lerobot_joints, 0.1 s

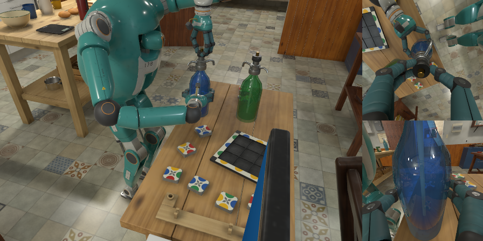R joints 48 45 -45 91 136 -62 -2, 390 -13 114, -29 94 -15, 95 30 0, 86, tips 0 -51 145, 12 53 147, -12 52 147. L joints 113 39 -64 104 -75 99 -110, 386 -8 300, 0 0 -100, -93 37 0, 26, tips 0 21 145, 12 -20 146, -12 -23 146. Torso joints 452. Base. Camera 798 -975 708, -37 72 -59, 89 46 1
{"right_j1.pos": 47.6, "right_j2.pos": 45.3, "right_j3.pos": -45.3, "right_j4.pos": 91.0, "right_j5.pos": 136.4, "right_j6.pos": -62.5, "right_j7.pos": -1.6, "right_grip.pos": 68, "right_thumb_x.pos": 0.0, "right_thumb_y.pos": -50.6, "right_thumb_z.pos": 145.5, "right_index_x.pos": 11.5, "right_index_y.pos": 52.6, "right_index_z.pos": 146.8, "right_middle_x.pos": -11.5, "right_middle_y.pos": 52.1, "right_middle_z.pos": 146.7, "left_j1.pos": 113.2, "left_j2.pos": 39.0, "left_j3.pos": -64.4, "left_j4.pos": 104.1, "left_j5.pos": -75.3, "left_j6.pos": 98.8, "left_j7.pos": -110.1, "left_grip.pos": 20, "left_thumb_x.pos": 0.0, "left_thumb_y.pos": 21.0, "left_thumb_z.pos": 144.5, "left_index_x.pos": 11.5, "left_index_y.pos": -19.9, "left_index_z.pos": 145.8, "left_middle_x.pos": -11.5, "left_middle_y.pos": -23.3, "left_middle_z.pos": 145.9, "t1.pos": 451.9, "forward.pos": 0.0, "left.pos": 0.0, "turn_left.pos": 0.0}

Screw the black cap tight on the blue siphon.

{"right_j1.pos": 47.5, "right_j2.pos": 45.0, "right_j3.pos": -45.4, "right_j4.pos": 90.6, "right_j5.pos": 136.4, "right_j6.pos": -62.6, "right_j7.pos": -1.9, "right_grip.pos": 56, "right_thumb_x.pos": 0.0, "right_thumb_y.pos": -22.9, "right_thumb_z.pos": 142.4, "right_index_x.pos": 11.5, "right_index_y.pos": 29.4, "right_index_z.pos": 145.8, "right_middle_x.pos": -11.5, "right_middle_y.pos": 28.8, "right_middle_z.pos": 145.7, "left_j1.pos": 111.6, "left_j2.pos": 38.3, "left_j3.pos": -62.7, "left_j4.pos": 103.7, "left_j5.pos": -76.3, "left_j6.pos": 100.7, "left_j7.pos": -135.7, "left_grip.pos": 9, "left_thumb_x.pos": 0.0, "left_thumb_y.pos": -2.5, "left_thumb_z.pos": 133.8, "left_index_x.pos": 11.5, "left_index_y.pos": -3.3, "left_index_z.pos": 139.9, "left_middle_x.pos": -11.5, "left_middle_y.pos": -4.4, "left_middle_z.pos": 139.8, "t1.pos": 452.8, "forward.pos": 0.0, "left.pos": 0.0, "turn_left.pos": 0.0}
